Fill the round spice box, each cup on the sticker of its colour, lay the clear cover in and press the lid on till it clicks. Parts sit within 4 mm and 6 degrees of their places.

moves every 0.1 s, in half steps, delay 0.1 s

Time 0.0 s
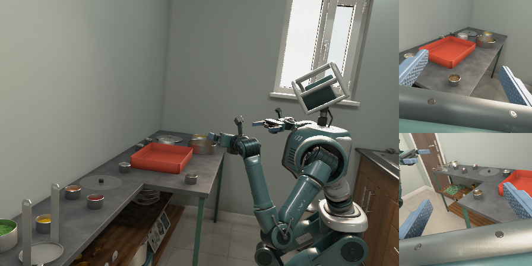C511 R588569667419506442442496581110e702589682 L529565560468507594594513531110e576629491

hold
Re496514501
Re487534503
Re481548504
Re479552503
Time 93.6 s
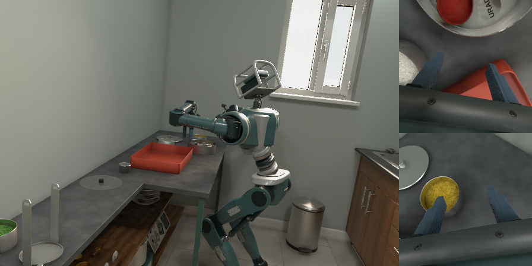C511 R535601838443563553568499574064e639572825 L487613753500600500556500417067e474570680

L443502406500486500500
L443500406500486502500
L443500406498486500504
L443500406498486500500
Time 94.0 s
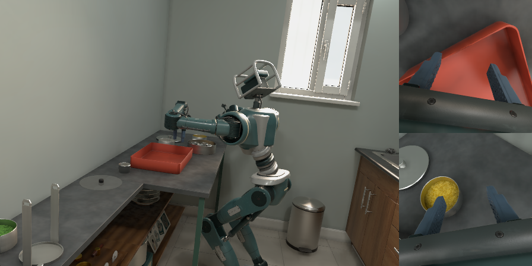C511 R535601838443563553568499574064e639572825 L473613729500600501566501425076e471572653

L441500403498484500500
L441500405500484500500
L441500405500486500500
L441500403498486500500e527494424
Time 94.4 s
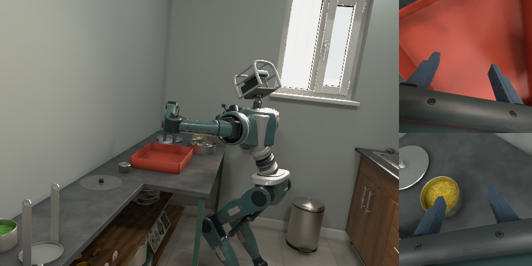C511 R535601838443563553568499574064e639572825 L462613712500600500574500432076e473573639

L443500404498484500503
L443500406500484502500
L443500406500486502500
L441500405498484500500
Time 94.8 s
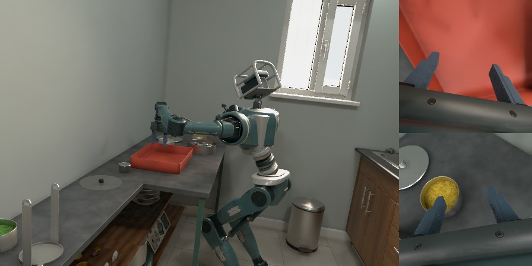C511 R535601838443563553568499574064e639572825 L449613691500600500581500441079e478572624

L441500405498484500500
L441500405500484500500
L441500403500484502500
L441500403500486502500
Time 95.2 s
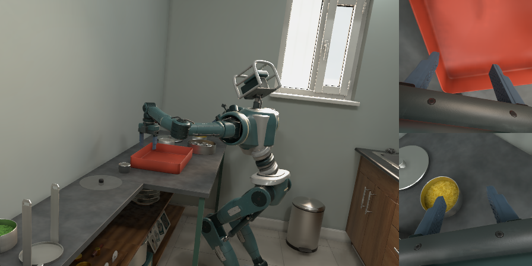C511 R535601838443563553568499574064e639572825 L435613668501600500588499452079e485573613

L441500403498484501500
L443502406498484500500
L444508410500482500500
L450516418500484502500
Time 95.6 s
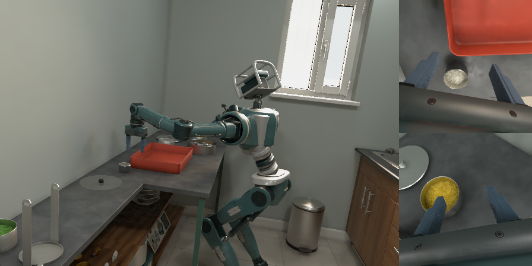C511 R535601838443563553568499574064e639572825 L422614647501600500593499463079e486573612

L459524432498490501500
L472530456498494501500
L485532478
L494522492
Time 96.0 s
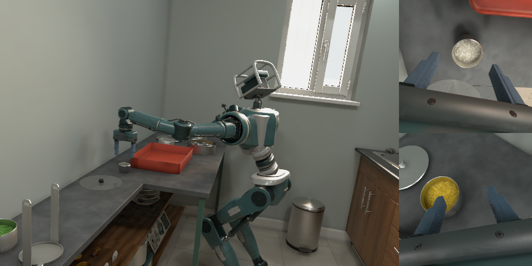C511 R535601838443563553568499574064e639572825 L415618635501600500595499470079e485574613

hold
hold
hold
hold
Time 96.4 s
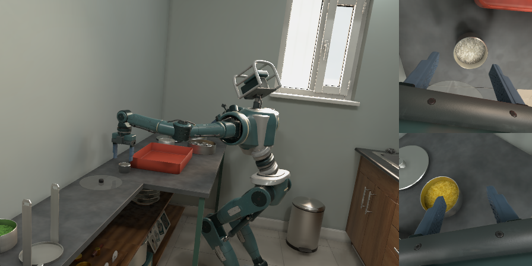C511 R535601838443563553568499574064e639572825 L414621634500600499595500470079e485574613

hold
L505510497
L510524494502500500500
L508534494
L506538493500500500497e507500489
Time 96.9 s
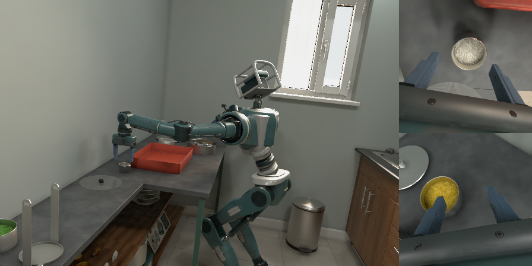C511 R535601838443563553568499574064e639572825 L415624633500600500595500470079e486575611

L504534499
L502526500502500500473
L500516500
L500506498500500500500
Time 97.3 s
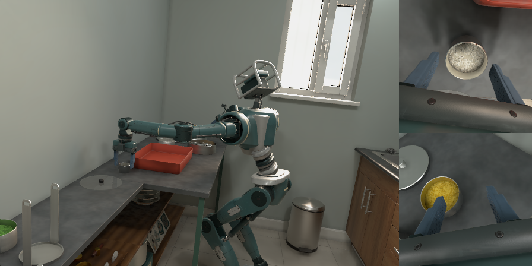C511 R535601838443563553568499574064e639572825 L416631633500600500595500470079e487576610

hold
hold
hold
hold
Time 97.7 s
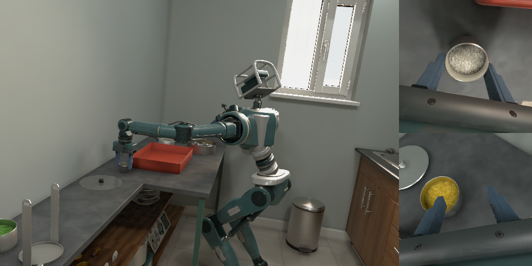C511 R535601838443563553568499574064e639572825 L416631633500600500595500470059e487576610

L500500500500500500492
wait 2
L498480500
L500458502
L504434507
L511420515
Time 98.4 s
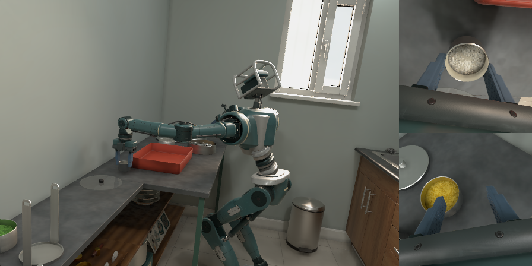C511 R535601838443563553568499574064e639572825 L416625633500600500595500470059e487574610

L524418535
L541430559
L556452575
L564474585500498498500
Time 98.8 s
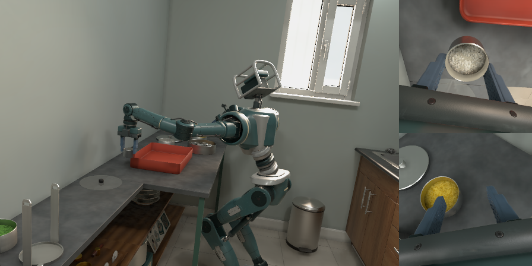C511 R535601838443563553568499574064e639572825 L421611640500600500595501470059e488572609

L567490590
L566498592
L568502593
L568502593e487494519
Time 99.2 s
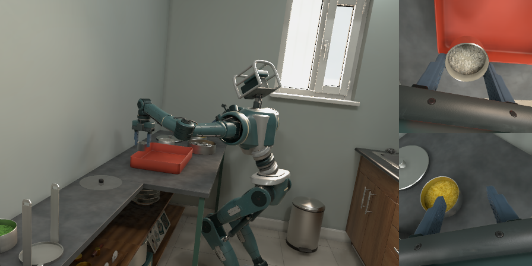C511 R535601838443563553568499574064e639572825 L435607659500600500596500470059e488572609

L568500593500498498500
L568500593
L569502591
L567500590
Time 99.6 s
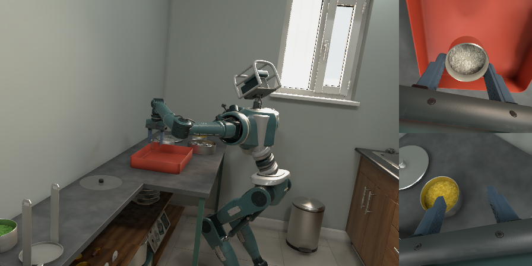C511 R535601838443563553568499574064e639572825 L451607681500600500596500471059e482571617

L567500590
L567500590500498500500e468492562
L566500592e469490567
L566500592e471490577
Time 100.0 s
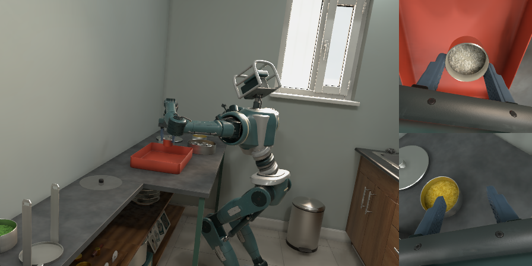C511 R535601838443563553568499574064e639572825 L466607700500600499596500472059e475570631

L569500591e474494582
L567498588e479490586
L567500590
L564500592502498500500
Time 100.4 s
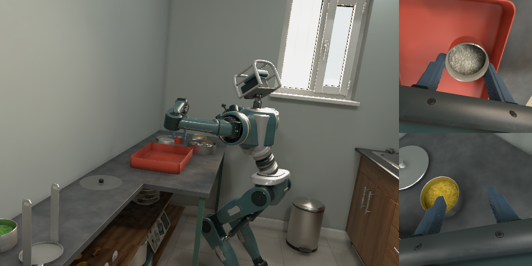C511 R535601838444563553568499574064e639572825 L479607717500600499596500472059e472568645

L566500592
L567500590500498500500
L565500588
L565502588
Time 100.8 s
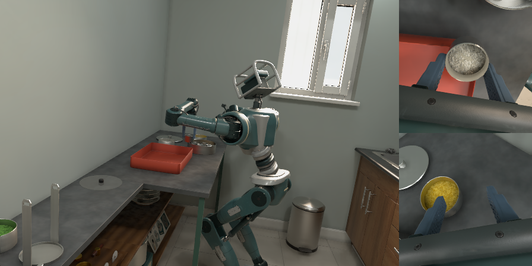C511 R535601838444563553568499573064e639572825 L495607739500600499596500473059e472566673

L560508583
L552514572
L537520550
L523522530
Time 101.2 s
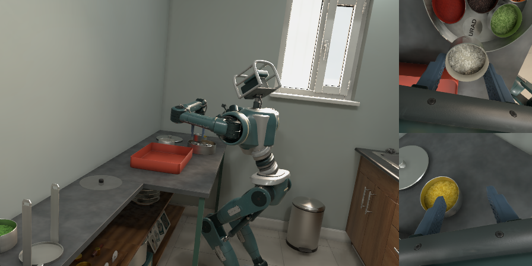C511 R535601838444563553568499573064e639572825 L506609755500600499596500473059e476566687

L509516513
hold
hold
hold
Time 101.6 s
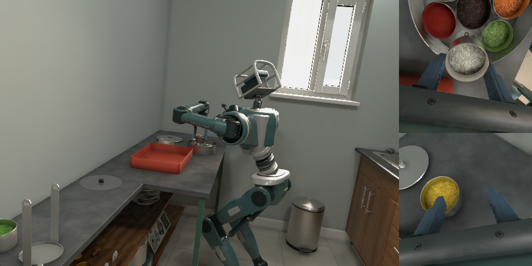C511 R535601838443563553568499574064e639572825 L509612759500600500596500473059e478568692

L498514500
L498532501
L498542501
L500544500
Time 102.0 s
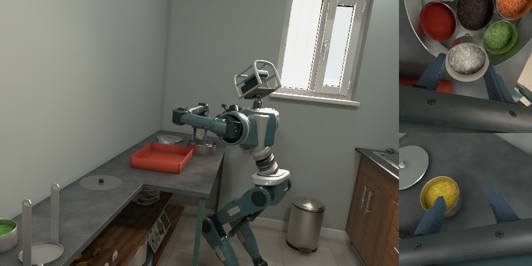C511 R535601838443563553568499574064e639572825 L509618759500600500596500473059e478571691

L500546498
L500544500
L500536500
L502526500
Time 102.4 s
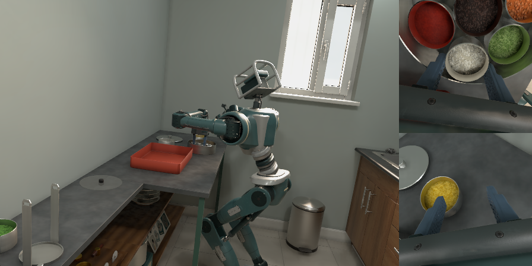C511 R535601838443563553568499574064e639572825 L509627759500600499596500473059e478575691

L500520498
L500516500
L500508500
hold
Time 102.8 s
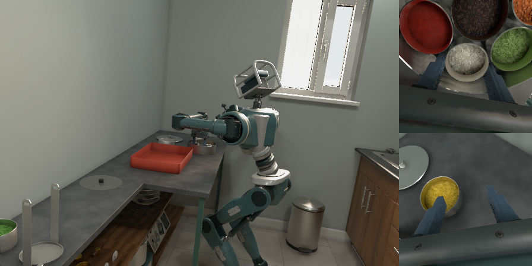C511 R535601838443563553568499574064e639572825 L509631759500600500596500473059e478577691

hold
L500502500500498498510
L500502500500498498505
L500500500500500500500
hold
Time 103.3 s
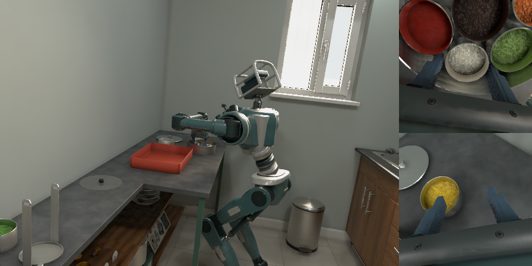C511 R535601838443563553568499574064e639572825 L509631759501600500597499474067e478577691

hold
hold
L500480500
L500460500
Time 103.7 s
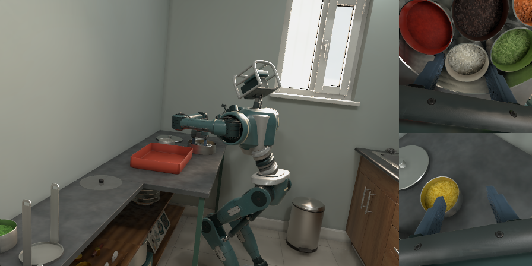C511 R535601838443563553568499574064e639572825 L509629759500600500597500474064e478577691

L500446500
L497444497500498500500
L484448482504488501500
L471456460507476504497
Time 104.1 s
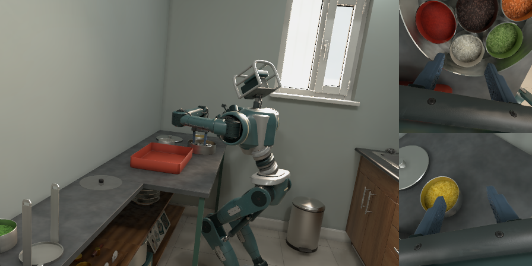C511 R535601838443563553568499574064e639572825 L509619758500600501597500475064e478572691

L455470440511460507500
L446486427512448509497e474488403
L440494417515446508500e478492386
L435498410515450508500
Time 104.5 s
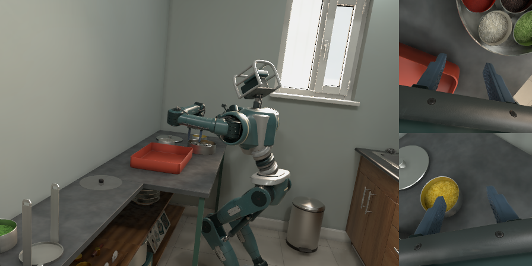C511 R535601838443563553568499574064e639572825 L498614745493599509600506507059e472568675

L434500408513452507500
L435500410513452507495
L434500408513452507500
L432500407513452507500
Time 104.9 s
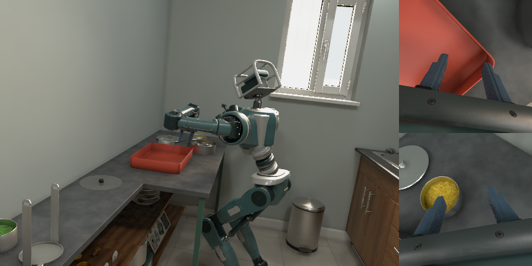C511 R535601838443563553568499574064e639572825 L484613725484597516590508543054e471569648

L434500408512454509500
L434500408512454509496
L432500407513452507500
L432498407513452507500
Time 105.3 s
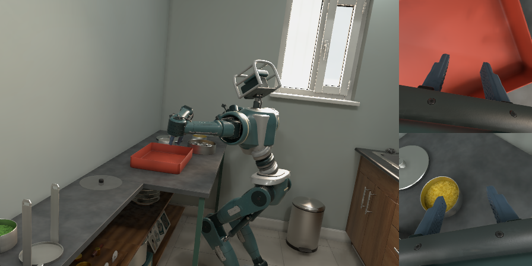C511 R535601838443563553568499574064e639572825 L469613705472594518569507572050e478572624

L432500405513452507500
L433500403512452509497
L433498403507452512500
L433498403501452513500
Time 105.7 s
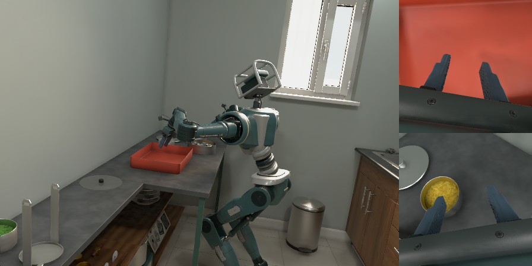C511 R535601838443563553568499574064e639572825 L453613681459590513534502594047e494573602

L433500403497452514500
L434500400494450515500
L434498398492450517500
L434498398492450517500
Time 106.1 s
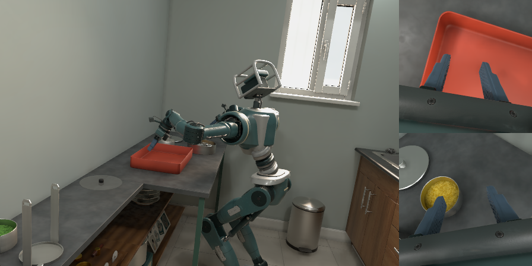C511 R535601838443563553568499574064e639572825 L438613660448585493497506600047e500573597

L436498400492450515500
L434498398492450517500
L436498398492450517500
L438498399492450517500
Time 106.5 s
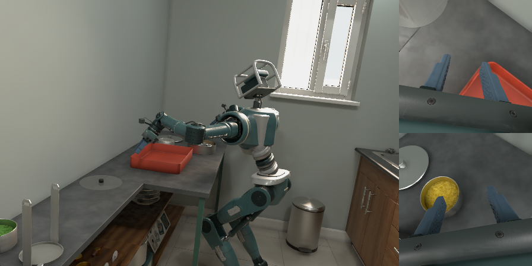C511 R535601838443563553568499574064e639572825 L426612640446579472464509593047e501573596

L438496399492450517500
L440496401492450517500
L440498401492450517500
L441502403492448517500
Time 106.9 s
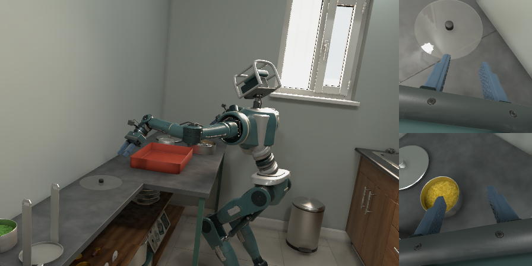C511 R535601838443563553568499574064e639572825 L413612618452571448431507572047e498574599

L449508414492448517500
L456518426492450517500
L463532440493466511500e464500539
L472544454497486505500
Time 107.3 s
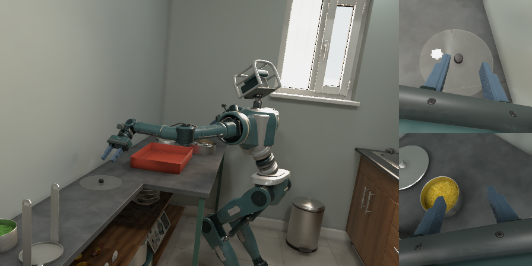C511 R535601838443563553568499574064e639572825 L402615600468563429409501542047e489577607

L482542473500496502500
L490542489
L496526501
hold
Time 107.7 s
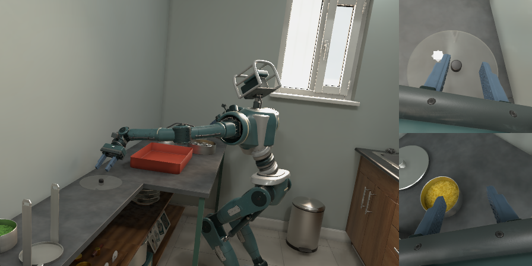C511 R535601838443563553568499574064e639572825 L399624595470562428408500538047e486578612

hold
hold
L504510493
L508522485
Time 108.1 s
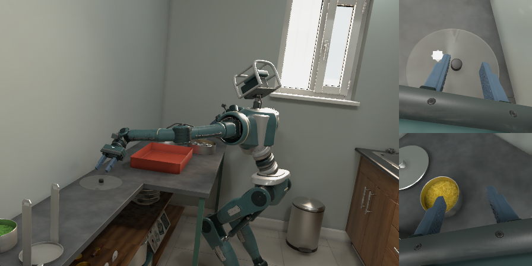C511 R535601838443563553568499574064e639572825 L399625594470562428408500538047e486578612

L507534479
L505538481500500500492
L502532484
L497524489502502500471
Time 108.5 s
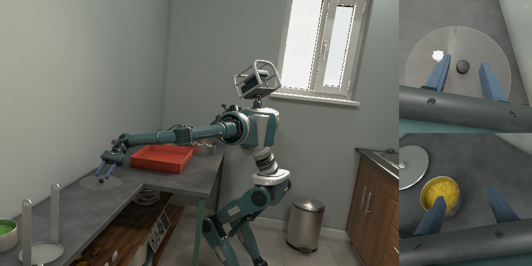C511 R535601838443563553568499574064e639572825 L400632590470562428408500538038e487580611

L497514495
L499506498500500500500
L500502500
hold
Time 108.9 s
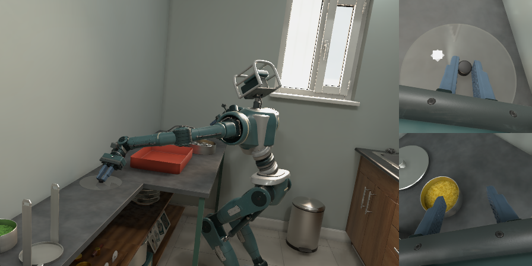C511 R535601838443563553568499574064e639572825 L400633589470562428408500539021e487580611

L500502500500500500495
hold
L500500500
L500484500
L500462502500502500500
L500436508500512500500
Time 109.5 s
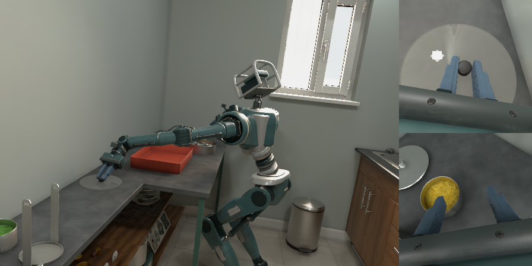C511 R535601838443563553568499574064e639572825 L400630590469562428408500539021e487579610

L500422518500526500500
L507420541500538500500
L516428568500546500500
L523446590500548500500
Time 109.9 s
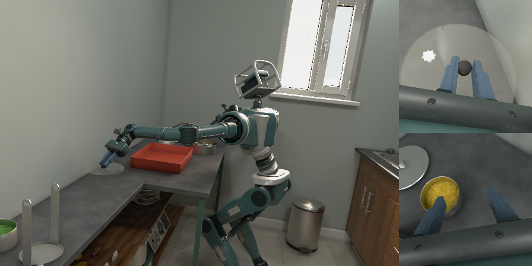C511 R535601838443563553568499574064e639572825 L402614598452562438421500562021e496575601

L529468602500544500500
L529486608502540500500
L533494609502538500500
L534496613500538500500
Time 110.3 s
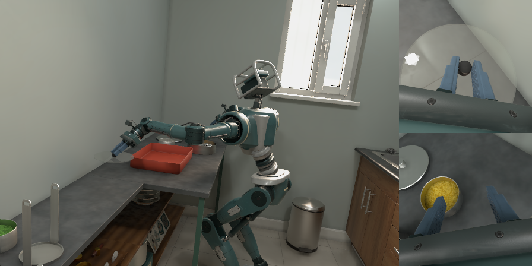C511 R535601838443563553568499574064e639572825 L407609618436562454441499581021e500574597

L535498611500538498500
L534498613500542498500
L535496611500546500500
L534496613502550500500
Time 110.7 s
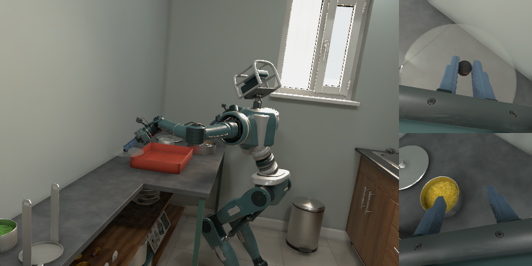C511 R535601838443563553568499574064e639572825 L415608642426562475468500595021e501573596

L534498613502552499500
L538498614500552498500
L539496612500550500500
L536496606502548500500
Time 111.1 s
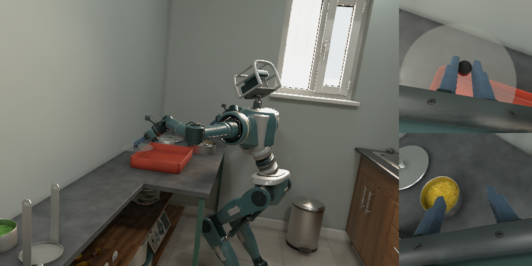C511 R535601838443563553568499574064e639572825 L423607666422562504506500600021e500573597

L533496594502544500500
L526496572500534500500
L519498550500522500500
L508500525500510500500
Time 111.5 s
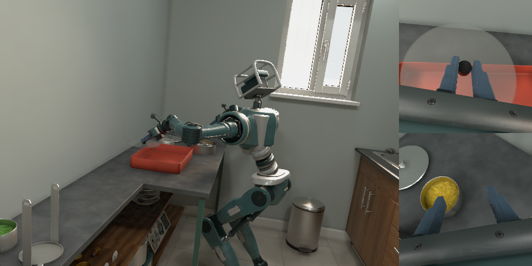C511 R535601838443563553568499574064e639572825 L430606685427562527535500594021e496574600

L502500507500504500500
L500498500
hold
B500500499
